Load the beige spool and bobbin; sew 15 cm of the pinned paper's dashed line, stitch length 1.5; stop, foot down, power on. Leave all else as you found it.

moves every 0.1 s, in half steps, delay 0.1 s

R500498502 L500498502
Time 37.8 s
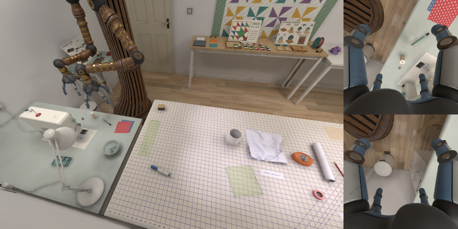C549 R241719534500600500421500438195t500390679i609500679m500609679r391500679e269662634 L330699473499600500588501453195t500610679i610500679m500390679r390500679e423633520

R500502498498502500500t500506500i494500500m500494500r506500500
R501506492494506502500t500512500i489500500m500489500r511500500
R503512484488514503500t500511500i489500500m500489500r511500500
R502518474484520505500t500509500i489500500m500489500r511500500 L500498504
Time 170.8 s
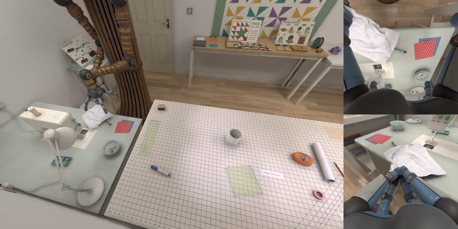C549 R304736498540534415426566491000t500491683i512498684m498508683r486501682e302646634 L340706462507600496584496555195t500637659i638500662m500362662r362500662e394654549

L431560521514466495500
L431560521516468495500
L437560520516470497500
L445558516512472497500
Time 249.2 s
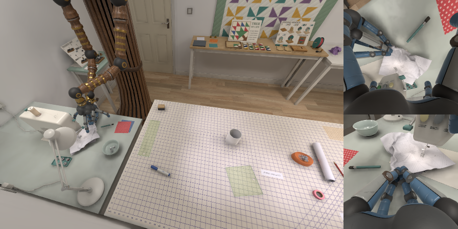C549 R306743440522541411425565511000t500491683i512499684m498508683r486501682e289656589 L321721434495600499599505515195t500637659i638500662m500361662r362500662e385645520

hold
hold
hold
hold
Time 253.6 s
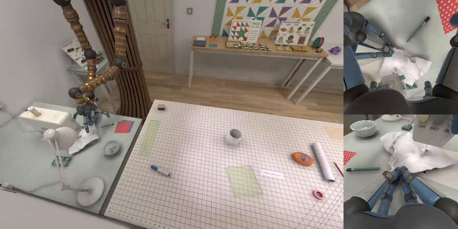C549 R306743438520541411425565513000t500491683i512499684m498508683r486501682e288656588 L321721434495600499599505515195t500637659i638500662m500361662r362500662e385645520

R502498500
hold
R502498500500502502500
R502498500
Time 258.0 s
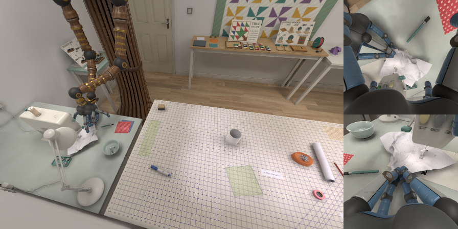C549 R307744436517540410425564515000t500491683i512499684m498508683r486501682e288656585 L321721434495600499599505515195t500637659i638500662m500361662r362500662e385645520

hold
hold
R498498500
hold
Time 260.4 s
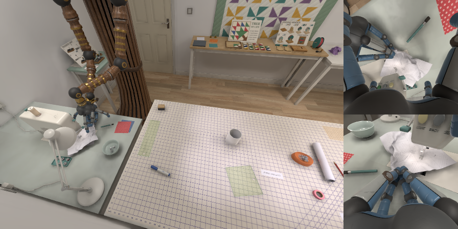C549 R305744436519540410425565513000t500491683i512498684m498508683r486501682e287655585 L321721434495600499599505515195t500637659i638500662m500361662r362500662e385645520

R498498500
hold
R498498502
hold
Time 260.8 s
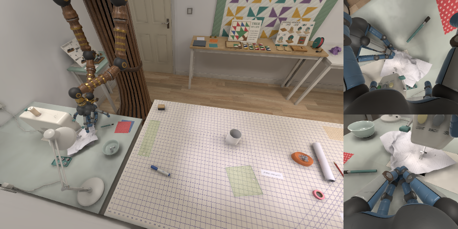C549 R305744436520540411425565512000t500491683i512498684m498508683r486501682e287655584 L321721434495600499599505515195t500637659i638500662m500361662r362500662e385645520

hold
hold
hold
hold
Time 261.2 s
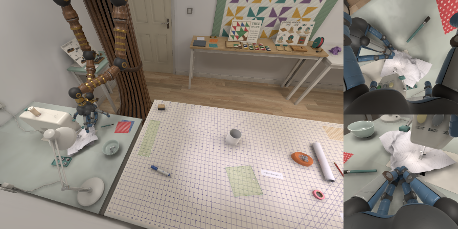C549 R305744436520540411425565512000t500491683i512498684m498508683r486501682e287655584 L321721434495600499599505515195t500637659i638500662m500361662r362500662e385645520

hold
hold
hold
R502498502
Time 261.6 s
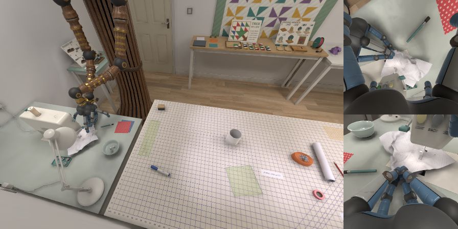C549 R305744436520540411425565512000t500491683i512499684m498508683r486501682e287655584 L321721434495600499599505515195t500637659i638500662m500361662r362500662e385645520

R500498500
R500498500
hold
R500498500
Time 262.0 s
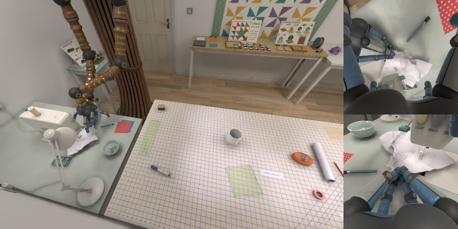C549 R305744435520540411425565512000t500491683i512499684m498508683r486501682e286655584 L321721434495600499599505515195t500637659i638500662m500361662r362500662e385645520

hold
R500498500t500514493i479501490m502481491r518499491
R500498500500502500500t500511494i483502492m502485493r514499493
Rt500511495i485501493m502487494r513499494
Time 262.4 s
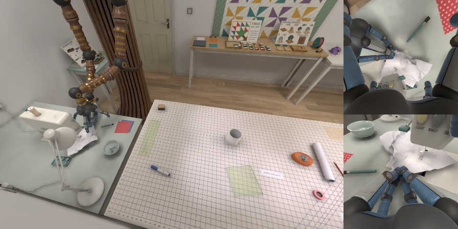C549 R305744435520540411425565512000t500491683i512499684m498508683r486501682e286655583 L321721434495600499599505515195t500637659i638500662m500361662r362500662e385645520

R500496500i485501493
hold
hold
hold
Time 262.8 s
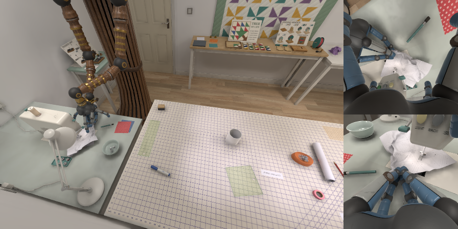C549 R305744435519541411425565513000t500491683i512499684m498509683r485501682e286655583 L321721434495600499599505515195t500637659i638500662m500361662r362500662e385645520

R500498502
hold
hold
hold
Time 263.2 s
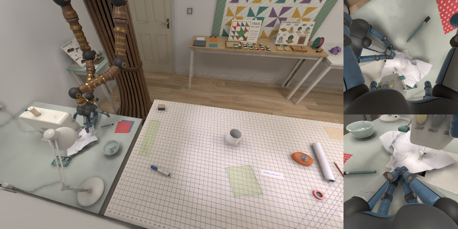C549 R305744435519540411425565513000t500491683i512499684m498509683r485501682e286655583 L321721434495600499599505515195t500637659i638500662m500361662r362500662e385645520

hold
hold
R500498500
hold
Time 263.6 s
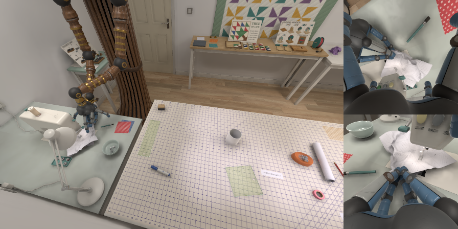C549 R305744435519540411425565513000t500491683i512499684m498509683r485501682e286655583 L321721434495600499599505515195t500637659i638500662m500361662r362500662e385645520

hold
R498496500t500511494i483501492m502485492r514499492
Rt500512494i482501492m502483492r515499492
Rt500513493i481501491m502481491r517499491
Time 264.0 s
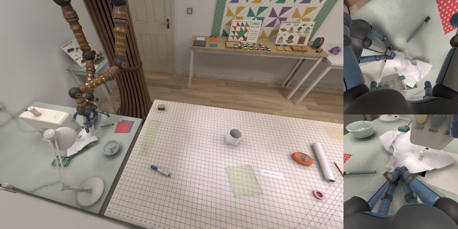C549 R305744434519541411425565513000t500491683i512499684m498509683r486501682e286655583 L321721434495600499599505515195t500637659i638500662m500361662r362500662e385645520

R500498500i480500490m502480490
Rt500514493r518499490
Ri479501490r518499490
hold
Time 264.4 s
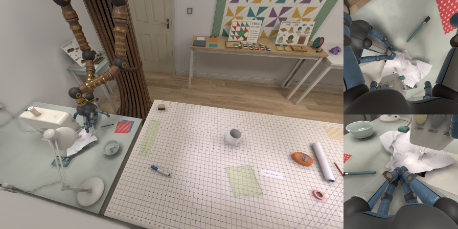C549 R305744434519541411425565513000t500491683i511499684m498509683r486501682e286655582 L321721434495600499599505515195t500637659i638500662m500361662r362500662e385645520

Rm502480490
Rt500515492
Ri477501489m502479489r520499489
hold
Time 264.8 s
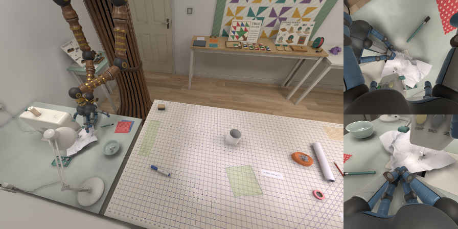C549 R305744434519541411425565513000t500491683i511499684m498509683r486501682e286655582 L321721434495600499599505515195t500637659i638500662m500361662r362500662e385645520

hold
Rt500515492
hold
hold
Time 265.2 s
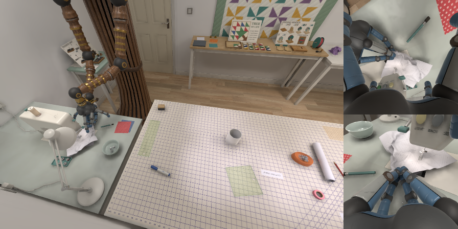C549 R305744434519541411425565513000t500491683i512499684m498509683r486501682e286655582 L321721434495600499599505515195t500637659i638500662m500361662r362500662e385645520

R500496502
hold
R500498500
Rt500512493i481501491m502482491r516499491
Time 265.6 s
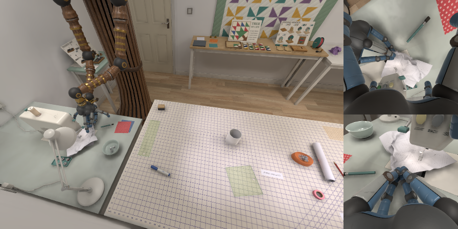C549 R305744434519541411425565513000t500491683i512499684m498509683r486501682e286655582 L321721434495600499599505515195t500637659i638500662m500361662r362500662e385645520

R500498500t500511494i483501492m502484492r514499492
Rt500512494
Ri482501492r515499492
R498498500i481501491m502483492r516499492
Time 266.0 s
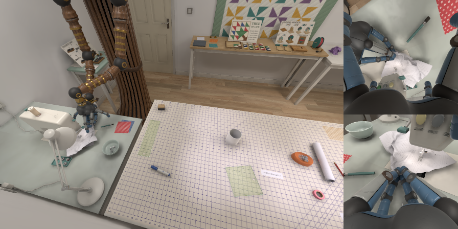C549 R305744433519540411425565513000t500491682i512499685m498509683r486501682e285655582 L321721434495600499599505515195t500637659i638500662m500361662r362500662e385645520

Rt500513493i480501490m502481490r517499491
Rt500514492i479500489m502480489r518499490
Rt500516492i477501489m502479489r520499489
hold
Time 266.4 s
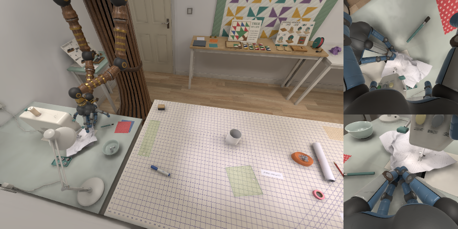C549 R304744433519541411425565513000t500491683i511498684m498508683r485501682e285655581 L321721434495600499599505515195t500637659i638500662m500361662r362500662e385645520

R500496502
hold
hold
hold
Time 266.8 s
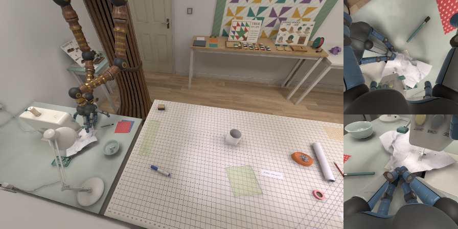C549 R304744433519541411425565513000t500491683i511499684m498508683r486501682e285655581 L321721434495600499599505515195t500637659i638500662m500361662r362500662e385645520

hold
Rt500513493i482501491m502484492r516499491
Rt500511494i485501493m502487494r513499493
hold
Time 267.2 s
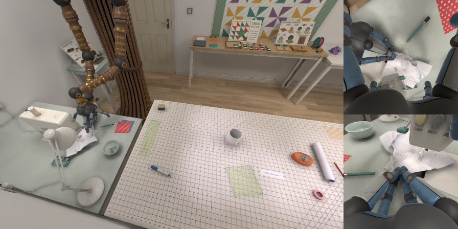C549 R304744433519540411425565513000t500491683i512499684m498508683r486501682e285655581 L321721434495600499599505515195t500637659i638500662m500361662r362500662e385645520

R500498502t500511495
hold
R498496502
hold
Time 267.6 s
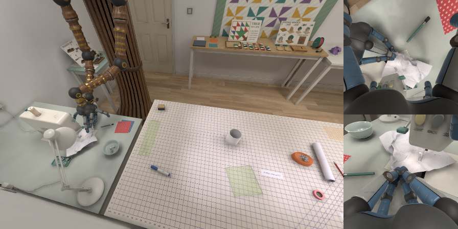C549 R304744433519540411425565513000t500491683i511499684m498509683r485501682e285655581 L321721434495600499599505515195t500637659i638500662m500361662r362500662e385645520

R498498502
R498498500500498500500
hold
Rt500511494i484501493m502485493r514499493
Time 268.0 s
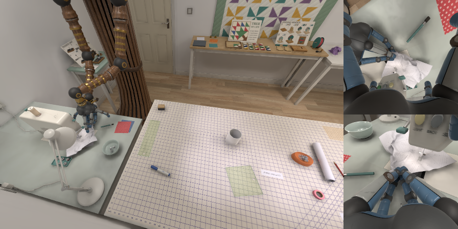C549 R304744433520541411425565513000t500491683i511499684m498509683r485501682e285655581 L321721434495600499599505515195t500637659i638500662m500361662r362500662e385645520

Rt500512494i482501492m502483492r516499492
R498498500t500513493i481501491m502482491r517499491
Rt500514493i479501490m502481491r518499491
Rt500515492i478501489m502479490r519499490
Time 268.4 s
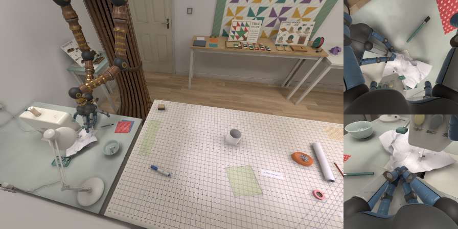C549 R304744432520541411425565513000t500491683i512499684m498509683r486501682e285655581 L321721434495600499599505515195t500637659i638500662m500361662r362500662e385645520

Ri477501489m502479489r520499489
hold
Rt500515492
hold
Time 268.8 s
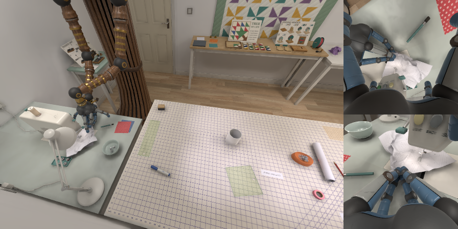C549 R304744432520541411425565513000t500491683i511500684m498509683r486501682e285655580 L321721434495600499599505515195t500637659i638500662m500361662r362500662e385645520

hold
hold
hold
hold
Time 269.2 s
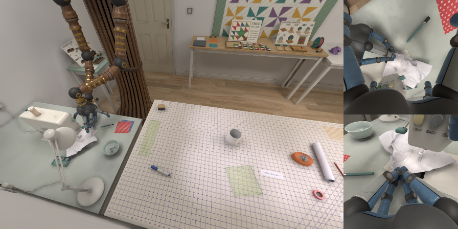C549 R304744432520541411425565513000t500491683i511500684m498509683r486501682e285655580 L321721434495600499599505515195t500637659i638500662m500361662r362500662e385645520

R500496502
hold
hold
R500496500t500513493i482500491m502482491r516499491
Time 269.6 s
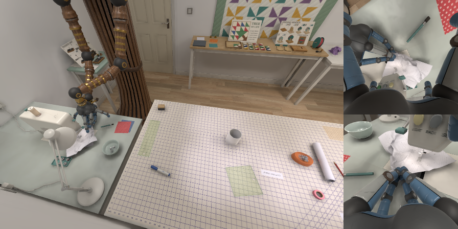C549 R304744432520541411425565513000t500491683i511500684m498509683r486501682e285655580 L321721434495600499599505515195t500637659i638500662m500361662r362500662e385645520

Rt500510495i485500494m502486494r512499494
Rt500511495i484500493m502485493r513499493
R500498502t500511495i485501494m502486494
R500498500
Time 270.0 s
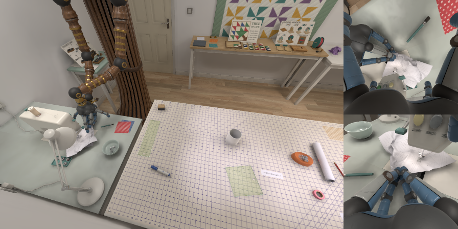C549 R303744432520541411425565513000t500491683i512499684m498509683r485501682e285655580 L321721434495600499599505515195t500637659i638500662m500361662r362500662e385645520

hold
hold
Rt500511494i484501493m502485493
Rt500512494i482501492m502484492r515499492
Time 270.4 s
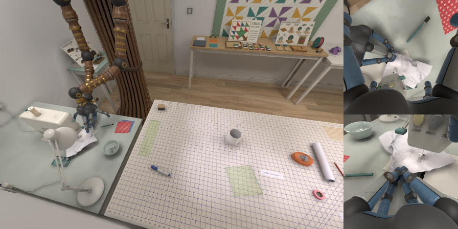C549 R304744432520541411425565513000t500491683i512499684m498509683r485501682e284655580 L321721434495600499599505515195t500637659i638500662m500361662r362500662e385645520

Rt500513493i481501491m502482491r516499491
Rt500514493i480501490m502481491r517499491
Rt500515492i478500489m502479489r518499490
Ri477500489m502478489r520499489
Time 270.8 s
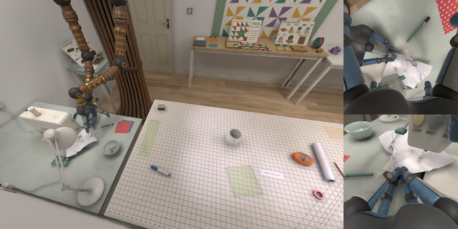C549 R303744432520541411425565513000t500491683i511500684m498509683r486501682e284655580 L321721434495600499599505515195t500637659i638500662m500361662r362500662e385645520

hold
hold
R498496502
R498496500
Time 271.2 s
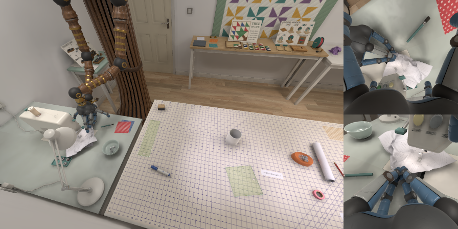C549 R303744431520541411425565513000t500491683i511499684m498508683r486501682e284655580 L321721434495600499599505515195t500637659i638500662m500361662r362500662e385645520

R500496498
R500496498
R498496498
R498498496500502500500t500513493i481501491m502483491r516499491
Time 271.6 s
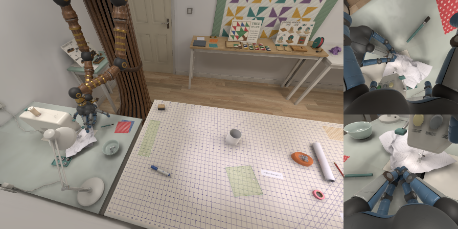C549 R303744431520541411425565513000t500491683i511499684m498508683r486501682e284655579 L321721434495600499599505515195t500637659i638500662m500361662r362500662e385645520

R498498496t500510495i485501494m502487494r513499494
R498498498
R498498498
Rt500512494i483501492m502485492r514499492
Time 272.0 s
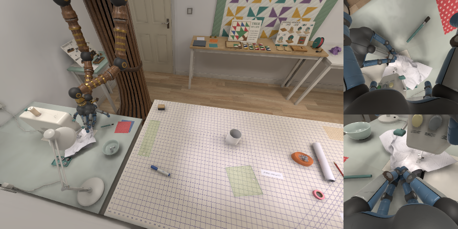C549 R303744430519541411425565513000t500491683i512499684m498509683r485501682e284655578 L321721434495600499599505515195t500637659i638500662m500361662r362500662e385645520

Ri482501492m502483492r515499492
R498498500t500511494i485501493m502486493r513499493
Ri484500493m502485493
Rt500510495i485501493m502486493
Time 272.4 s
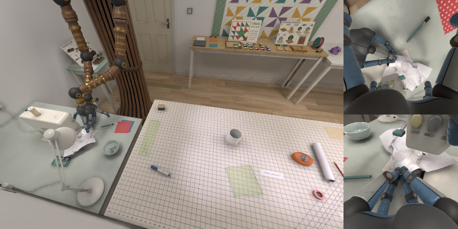C549 R303744429519541411425565513000t500491683i512499684m498509683r485501682e283655578 L321721434495600499599505515195t500637659i638500662m500361662r362500662e385645520

Rt500511495i484501493m502485493
Rt500512494i483501492m502485493r514499493
R500496502t500511495i484501493m502487494r513500494
Rt500511494i483501492m502486493r514499493
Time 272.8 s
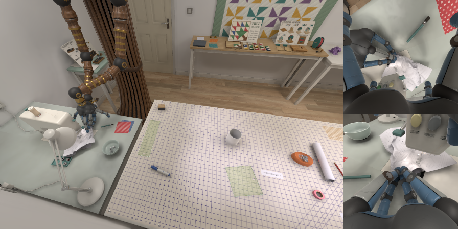C549 R303744429519541411425565513000t500491683i512499685m498508683r485501682e283655577 L321721434495600499599505515195t500637659i638500662m500361662r362500662e385645520

Rt500511495i484501493m502487494r513499494
hold
R500498500500502500500
hold
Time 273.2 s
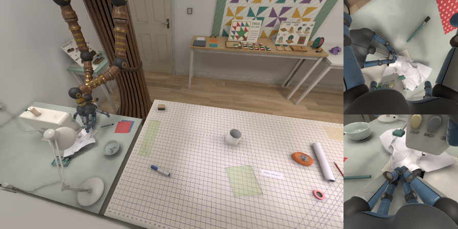C549 R303744429519541411425565513000t500491683i512499685m498509683r485501682e283655578 L321721434495600499599505515195t500637659i638500662m500361662r362500662e385645520

R500496498
R500496498r513499493
R500498498
R498498498500502500500
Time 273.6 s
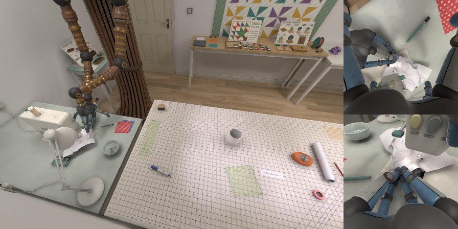C549 R303744429519541411425565514000t500491683i512499685m498509683r485501682e283655577 L321721434495600499599505515195t500637659i638500662m500361662r362500662e385645520

R498496496t500511494m502485493
R498496496t500512494i482501492m502484492r515499492
R498496496498502502500t500513493i481501491m502483491r516499491
Ri480501491m502482491r517499491
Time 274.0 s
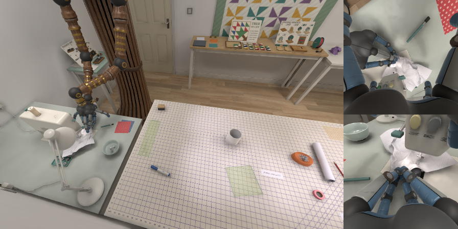C549 R303744428518541411425565515000t500491683i512499684m498509683r485501682e283655576 L321721434495600499599505515195t500637659i638500662m500361662r362500662e385645520

Rt500512494i482500492m502483492r515499492
Rt500511495i484500493m502484493r514499493
R498498500t500510495i485500493m502486494r513499494
hold
